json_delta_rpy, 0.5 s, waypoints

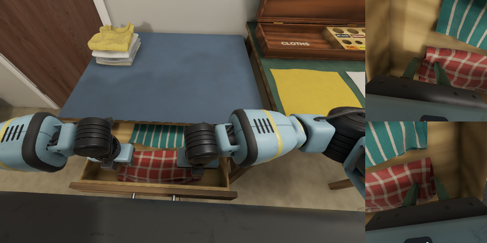R 359 -31 714, 5 -1 -100, 2 -100 1, 42. L 363 212 714, 6 2 -100, 1 -100 -2, 42. Base. Head 3 57. Camera 205 4 1231, 54 3 -84, 5 -100 0

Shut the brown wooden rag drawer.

{"right": {"position": {"x": 0.8, "y": -16.0, "z": 0.0}, "rotation": {"roll": -1.1, "pitch": -0.1, "yaw": -0.5}}, "left": {"position": {"x": -0.8, "y": 16.0, "z": 0.0}, "rotation": {"roll": 0.0, "pitch": 0.7, "yaw": -0.1}}, "base": {"forward": 0.6, "left": -0.2, "turn_left": 0.0}}
